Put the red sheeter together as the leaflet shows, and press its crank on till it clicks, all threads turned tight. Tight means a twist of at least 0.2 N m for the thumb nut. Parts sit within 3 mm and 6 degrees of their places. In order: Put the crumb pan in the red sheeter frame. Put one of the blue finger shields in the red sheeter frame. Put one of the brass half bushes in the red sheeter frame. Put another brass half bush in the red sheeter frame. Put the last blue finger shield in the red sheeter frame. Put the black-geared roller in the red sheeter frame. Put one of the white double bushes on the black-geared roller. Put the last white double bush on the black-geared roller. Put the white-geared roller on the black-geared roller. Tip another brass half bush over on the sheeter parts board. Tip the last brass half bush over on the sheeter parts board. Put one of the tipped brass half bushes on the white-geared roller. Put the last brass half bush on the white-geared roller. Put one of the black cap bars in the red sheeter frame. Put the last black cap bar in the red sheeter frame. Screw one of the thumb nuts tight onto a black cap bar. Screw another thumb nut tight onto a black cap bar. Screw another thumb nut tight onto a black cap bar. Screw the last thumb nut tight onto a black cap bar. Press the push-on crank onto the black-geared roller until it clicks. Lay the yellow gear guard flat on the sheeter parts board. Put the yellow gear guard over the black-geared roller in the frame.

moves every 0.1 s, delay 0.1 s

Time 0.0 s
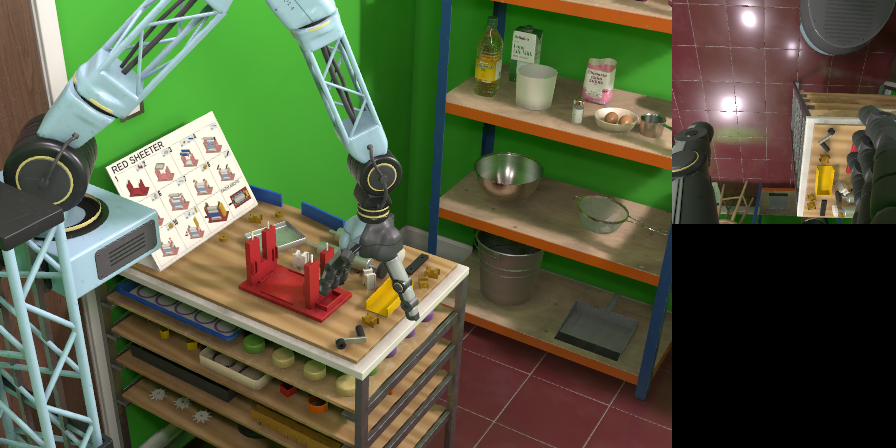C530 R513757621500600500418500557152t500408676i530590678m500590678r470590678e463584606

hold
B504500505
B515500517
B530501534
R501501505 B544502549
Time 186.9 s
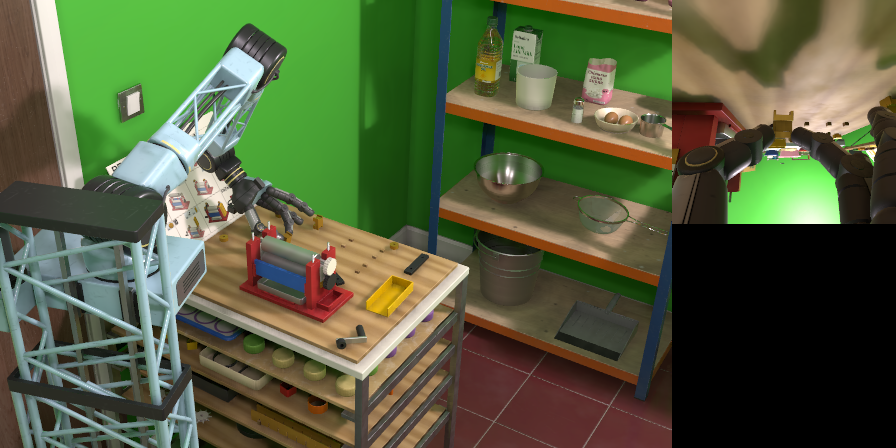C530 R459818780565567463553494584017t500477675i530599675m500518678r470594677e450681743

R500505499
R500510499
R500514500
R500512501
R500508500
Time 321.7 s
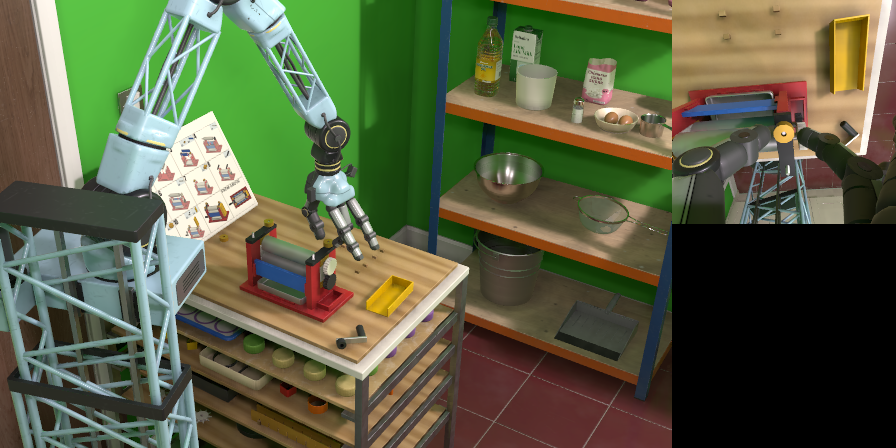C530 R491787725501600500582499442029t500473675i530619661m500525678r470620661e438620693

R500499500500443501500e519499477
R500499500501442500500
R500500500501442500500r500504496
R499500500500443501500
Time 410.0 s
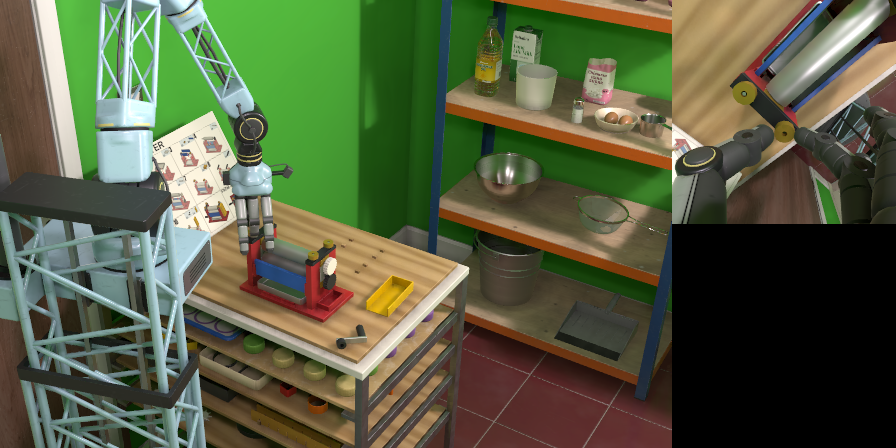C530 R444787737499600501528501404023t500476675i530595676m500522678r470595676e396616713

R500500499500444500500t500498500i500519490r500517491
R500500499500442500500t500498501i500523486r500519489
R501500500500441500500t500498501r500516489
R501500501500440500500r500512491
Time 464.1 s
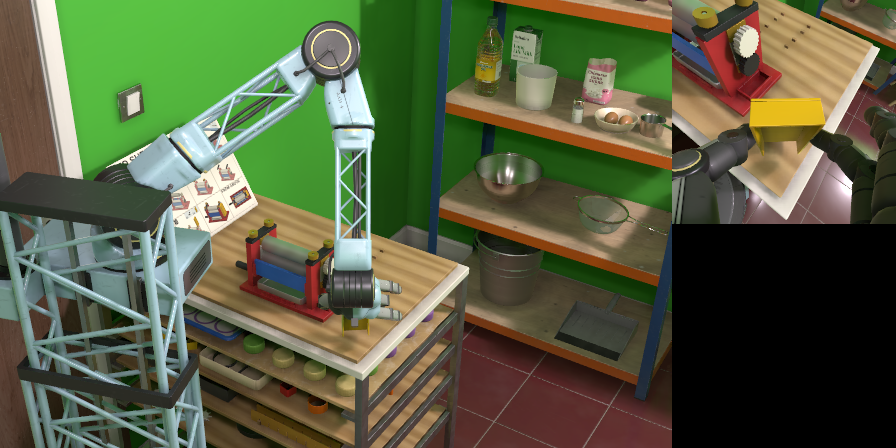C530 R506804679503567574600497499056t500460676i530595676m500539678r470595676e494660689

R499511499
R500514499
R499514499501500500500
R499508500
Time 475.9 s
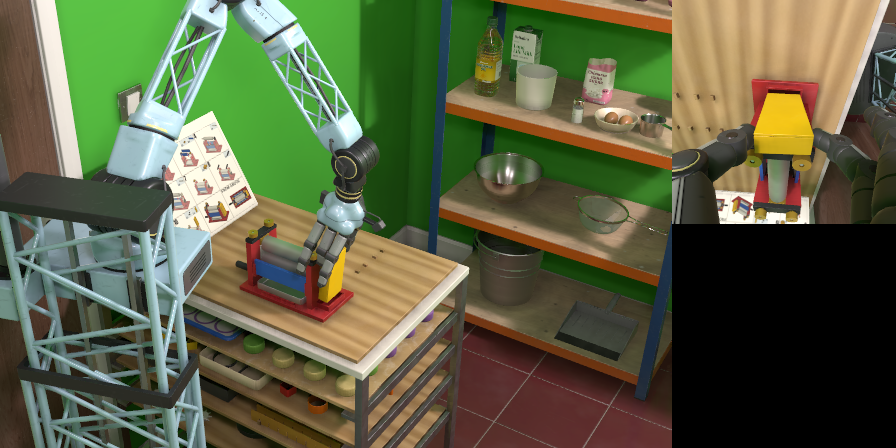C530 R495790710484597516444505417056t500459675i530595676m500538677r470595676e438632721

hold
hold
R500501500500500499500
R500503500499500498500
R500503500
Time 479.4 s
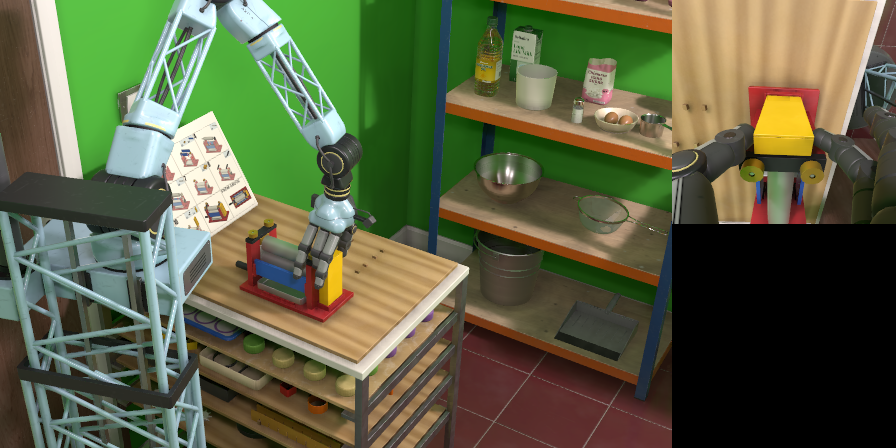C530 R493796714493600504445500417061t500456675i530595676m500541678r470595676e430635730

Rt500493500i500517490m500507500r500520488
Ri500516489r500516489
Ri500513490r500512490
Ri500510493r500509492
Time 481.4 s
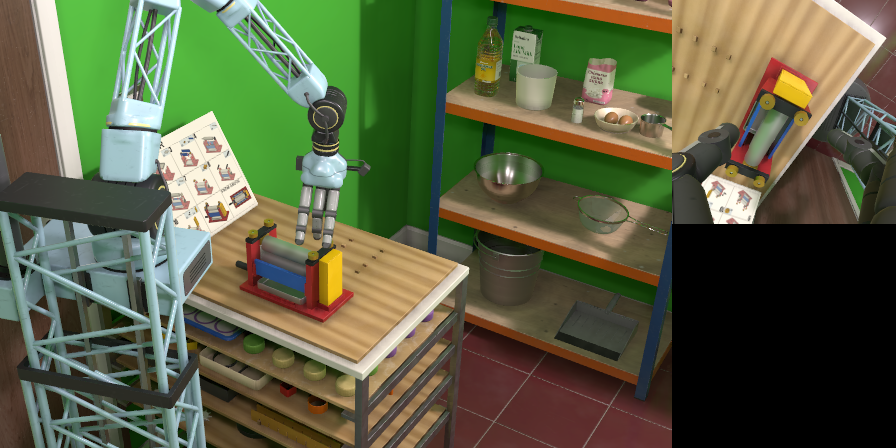C530 R486768719495600503492503400100t500438675i530623658m500561678r470625657e410616711

R482467514501459499500
R482472514502459498500
R482479514501459498500
R482487514501459499500
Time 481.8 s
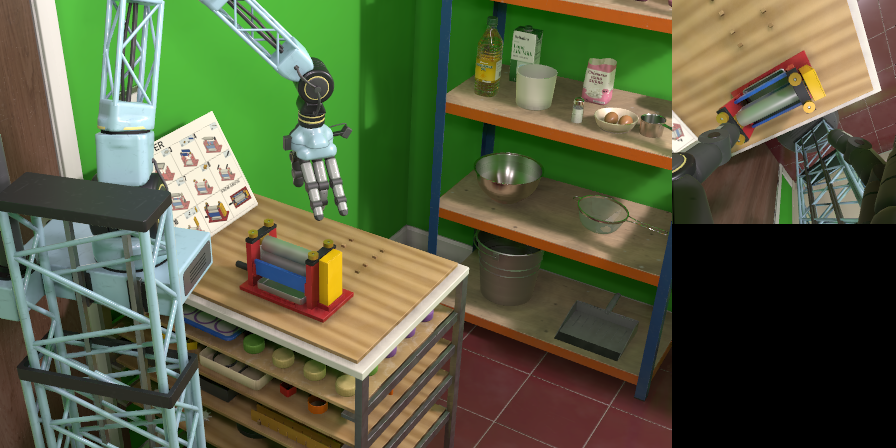C530 R479755725496600502549504413100t500438675i530623658m500561678r470625657e403607693

R482494515501459499500
R482498515501459499500
R481499514501459499500
R481500514501459499500
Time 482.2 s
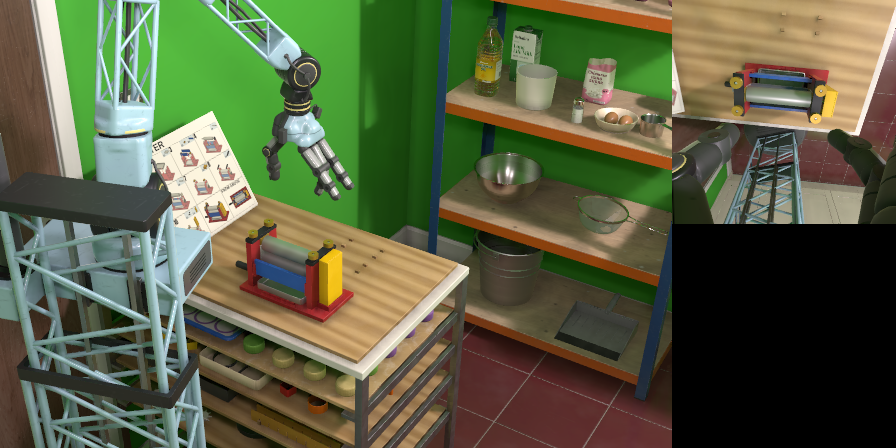C530 R472752730497600501589503454100t500438675i530623658m500561678r470625657e401604684

R482500514501459499500
R482500514500459499500
R482500514500459499500
R482500514500460499500
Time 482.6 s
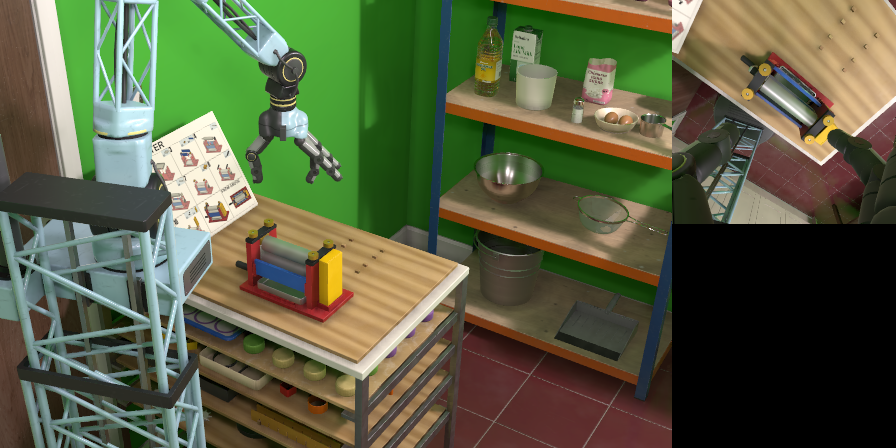C530 R464751736499600501599501511100t500438675i530623658m500561678r470625657e401603681

R483500514500461500500
R484500512500465500500
R487500510500472500500
R492500506500482500500
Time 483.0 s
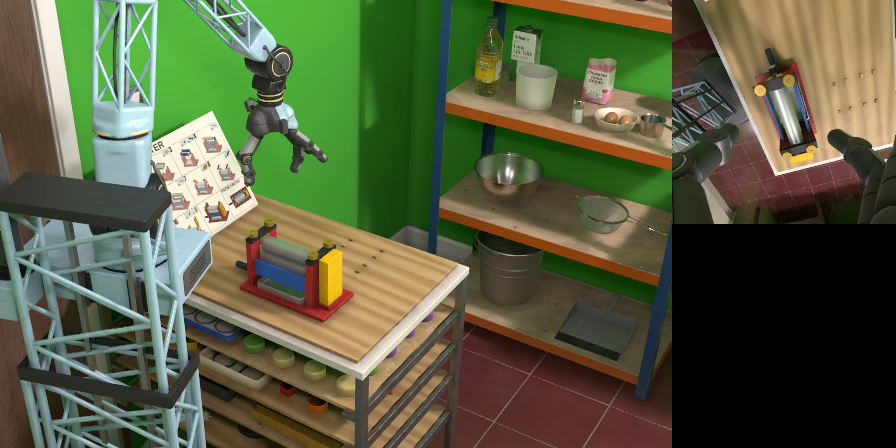C530 R457752741500600500579500561100t500438675i530623658m500561678r470625657e400603679

R497500503500492500500
hold
R500500500
hold
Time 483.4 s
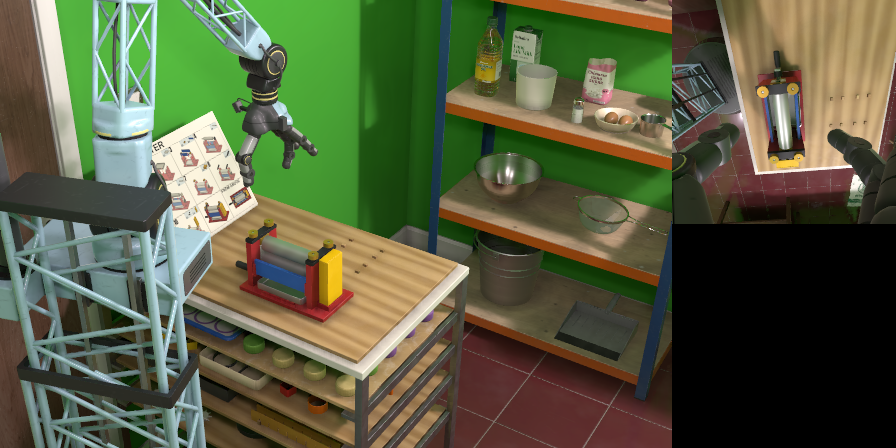C530 R455752743500600500568500574100t500438675i530623658m500561678r470625657e400603679

hold
hold
hold
hold
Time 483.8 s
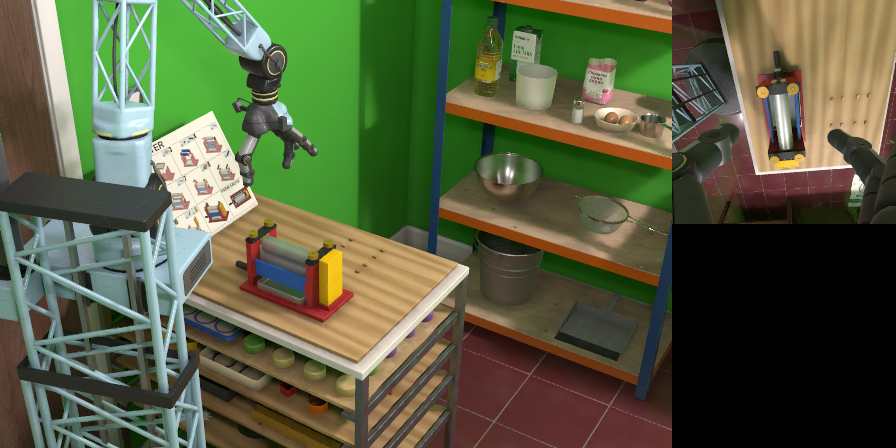C530 R455752743500600500568500573100t500438675i530623658m500561678r470625657e400603679

hold
hold
hold
hold
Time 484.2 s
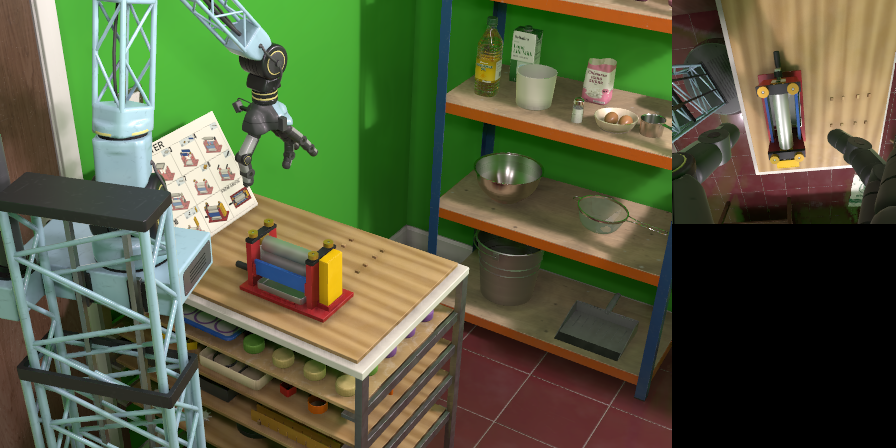C530 R455752743500600500568500573100t500438675i530623658m500561678r470625657e400603679

done
